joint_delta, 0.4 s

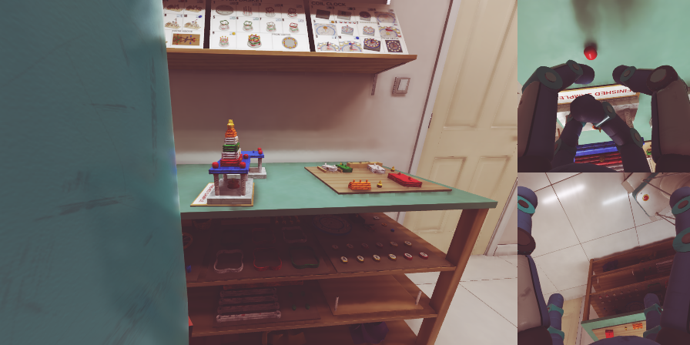R joints 20 146 6 99 -30 102 106, 273 -390 1247, 0 0 -100, 0 100 0, 126, tips 0 -73 123, 72 0 123, 0 72 123, -72 0 123. L joints 92 143 -121 86 124 -62 -131, 130 739 908, 30 -7 -95, -18 98 -13, 26, tips 0 20 123, 20 0 123, 0 -20 123, 18 0 86. Torso joints 396. Base. Head 60 16. Camera 124 81 1035, 49 83 -27, 86 -51 0

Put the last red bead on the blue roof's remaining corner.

R501499499502499499500500r500500500 L559533402519551585289501t500500500i500500500m500500500r500500497 B500500500 E500500
